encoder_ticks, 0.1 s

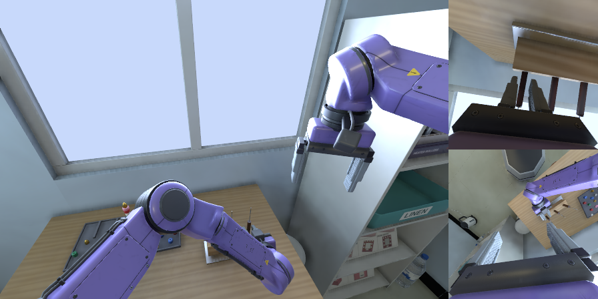R joints 140 24 69 80 90 125 -172, 478 -101 449, 0 0 -100, 0 100 0, 94. L joints 104 -7 44 90 -99 -100 169, 580 39 96, 81 39 -44, -44 90 -1, 26. Torso joints 719. Base. Camera 138 22 699, 83 21 -51, 24 -97 0
3638,2324,2829,2957,3069,3466,86,94,3226,1973,2550,3071,925,909,3974,26,719,0,0,2048

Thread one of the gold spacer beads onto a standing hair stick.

3638,2325,2829,2958,3069,3465,86,94,3231,1969,2554,3080,936,899,3984,26,719,0,0,2048
